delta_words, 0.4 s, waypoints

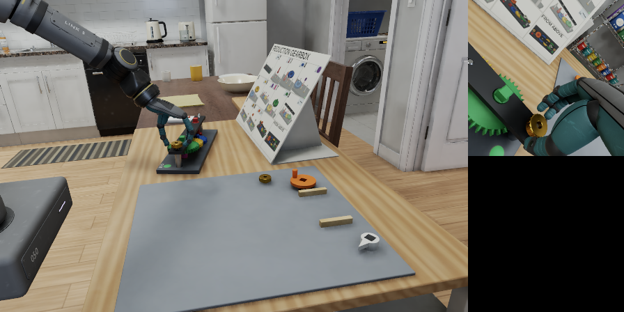R -155 281 777, 0 100 -1, 100 0 -4, 35, tips 12 15 104, 21 63 106, 5 63 106. Base. Camera 363, -2 39 92, 100 4 0

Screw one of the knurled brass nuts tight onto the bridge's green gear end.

R left 1 near 1 ccw 38 open 1t500499500i500500500m500500500 B500500500
